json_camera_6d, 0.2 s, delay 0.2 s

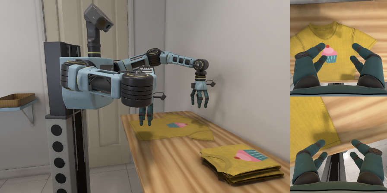R 6 112 861, 0 99 17, -13 17 -98, 63, tips 19 -40 131, 19 39 131, -19 39 131, -19 -39 131. L 308 43 1039, 0 99 17, 17 17 -97, 63, tips 19 40 131, 19 -40 131, -19 -40 131, -19 39 131. Base. Camera 1140, 0 -99 -17
{"right": {"position": [0.006, 0.112, 0.861], "rotation": [0.992, 0.021, -0.123, -0.125, 0.166, -0.978], "gripper": 0.063, "thumb": [0.019, -0.040, 0.131], "index": [0.019, 0.039, 0.131], "middle": [-0.019, 0.039, 0.131], "ring": [-0.019, -0.039, 0.131]}, "left": {"position": [0.308, 0.043, 1.039], "rotation": [0.986, -0.029, 0.165, 0.168, 0.167, -0.972], "gripper": 0.063, "thumb": [0.019, 0.040, 0.131], "index": [0.019, -0.040, 0.131], "middle": [-0.019, -0.040, 0.131], "ring": [-0.019, 0.039, 0.131]}, "base": [0.000, 0.000, 0.000]}

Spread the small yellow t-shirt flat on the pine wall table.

{"right": {"position": [-0.007, 0.139, 0.912], "rotation": [0.991, -0.024, 0.131, 0.133, 0.170, -0.976], "gripper": 0.041, "thumb": [0.019, -0.027, 0.130], "index": [0.019, 0.021, 0.129], "middle": [-0.019, 0.021, 0.129], "ring": [-0.019, -0.021, 0.129]}, "left": {"position": [0.322, 0.104, 1.034], "rotation": [0.973, -0.043, 0.227, 0.231, 0.164, -0.959], "gripper": 0.042, "thumb": [0.019, 0.032, 0.131], "index": [0.019, -0.029, 0.130], "middle": [-0.019, -0.029, 0.130], "ring": [-0.019, 0.028, 0.130]}, "base": [0.000, 0.000, 0.000]}
